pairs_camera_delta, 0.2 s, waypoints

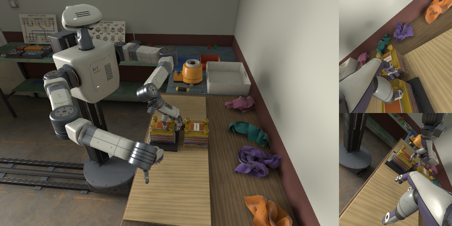R -78 215 813, 2 79 61, 11 -61 78, 96, tips 15 -10 123, 24 103 125, 6 105 125, -10 40 66, -21 39 60. L 11 72 1010, 2 80 60, -100 4 -2, 34, tips 15 -22 124, 23 -71 126, 7 -72 125, -10 -40 66, -21 -39 60. Base. Camera 807, -2 -79 -61

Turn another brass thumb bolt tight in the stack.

R: position x=+0 y=+0 z=+0 thumb thumb_x=+0 thumb_y=+0 thumb_z=+0 index index_x=+0 index_y=+2 index_z=+0 middle middle_x=+0 middle_y=+0 middle_z=+0 ring ring_x=+0 ring_y=+0 ring_z=+0 little little_x=+0 little_y=+0 little_z=+0 | L: position x=+0 y=+0 z=+0 rotation rx=+0.3 ry=-22.9 rz=-17.2 grip=-1 thumb thumb_x=+0 thumb_y=+0 thumb_z=+0 index index_x=+0 index_y=+0 index_z=+0 middle middle_x=+0 middle_y=+0 middle_z=+0 ring ring_x=+0 ring_y=+0 ring_z=-1 little little_x=+0 little_y=+0 little_z=+0 | base forward=+0 left=+0 turn_left=+0.0
